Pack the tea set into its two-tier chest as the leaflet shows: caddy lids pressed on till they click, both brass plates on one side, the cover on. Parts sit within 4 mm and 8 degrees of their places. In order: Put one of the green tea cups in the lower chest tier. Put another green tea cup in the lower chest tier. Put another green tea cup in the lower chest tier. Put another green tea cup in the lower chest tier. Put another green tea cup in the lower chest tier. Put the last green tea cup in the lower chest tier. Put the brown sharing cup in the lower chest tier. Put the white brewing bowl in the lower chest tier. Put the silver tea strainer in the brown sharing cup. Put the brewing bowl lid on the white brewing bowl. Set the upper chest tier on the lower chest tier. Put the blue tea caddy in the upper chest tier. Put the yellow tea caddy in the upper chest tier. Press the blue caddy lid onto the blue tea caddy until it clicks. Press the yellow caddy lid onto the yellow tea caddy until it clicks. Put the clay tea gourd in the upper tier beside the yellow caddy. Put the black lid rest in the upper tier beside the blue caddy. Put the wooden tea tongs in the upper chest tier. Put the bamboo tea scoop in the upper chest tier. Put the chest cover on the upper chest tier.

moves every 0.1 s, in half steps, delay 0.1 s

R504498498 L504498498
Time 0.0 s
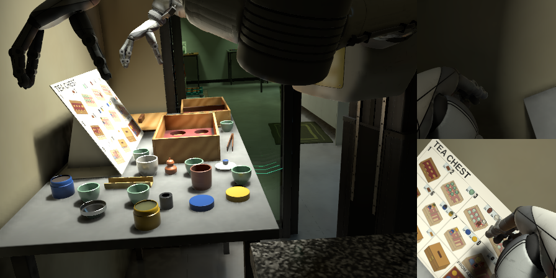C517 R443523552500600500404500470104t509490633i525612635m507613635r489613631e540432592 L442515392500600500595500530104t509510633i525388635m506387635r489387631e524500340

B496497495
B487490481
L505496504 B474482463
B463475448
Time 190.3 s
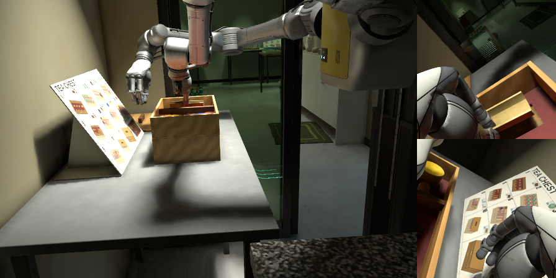C517 R438556553497600491467491406019t516533634i526568636m507568635r489543571e526511616 L478560549500599515510515402000t517461635i518446635m507451567r489453560e507462452

L507516501490490499500t505483494
L506520500492492501500t505483494e520482560
L506520500494496500500t505483494e506506529
L504520495t505483494e498516514
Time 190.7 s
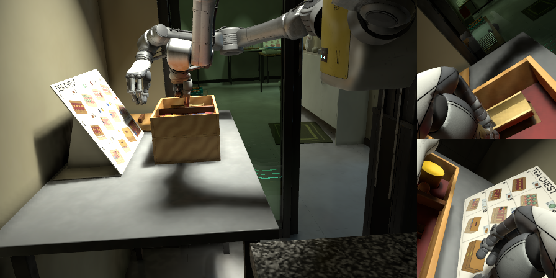C517 R438556553497600491467491406019t516533634i526568636m507568635r489543571e525511616 L479564550500600509515509402000t517461635i518446635m507451567r489453560e512456464

L501512496t505483494e498514509
L505506497t505483494e496514499
L507500498t505483494e494512495
Lt505483494i501507497e494510492
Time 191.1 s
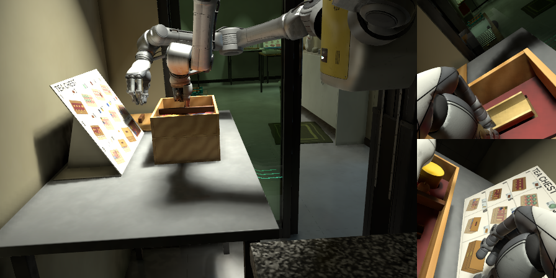C517 R438556553497600492467491406019t516533634i526568636m507568635r489543571e525511616 L478566549500600508516508402000t517460634i518446635m507451567r489453560e513456466

Lt505483494e494510492
Lt505483494e492514491
Lt505483494e492512491
Lt505483494
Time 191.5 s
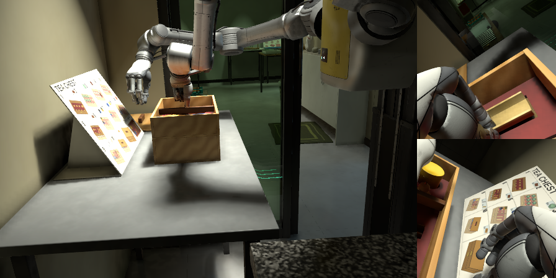C517 R438556553497600491467491406019t516533634i526568636m507568635r489543571e525511616 L478566550500600508516508402000t517461634i518446635m507451567r489453560e513456466

L507498495t505483494
Lt505483494
Lt505483494
Lt502492498i500504499
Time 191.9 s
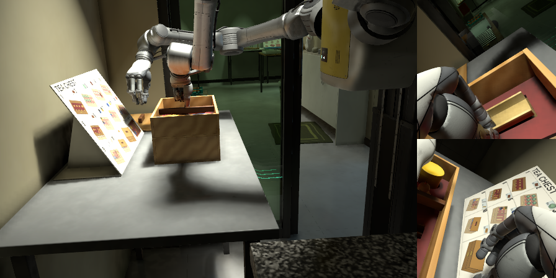C517 R438556553497600491467491406019t516533634i526568636m507568635r489543571e525511616 L478566549500600508516508402000t517461634i518446635m507451567r489453560e513456466

Lt500501500i500499500
hold
hold
Lt500500499i500498501
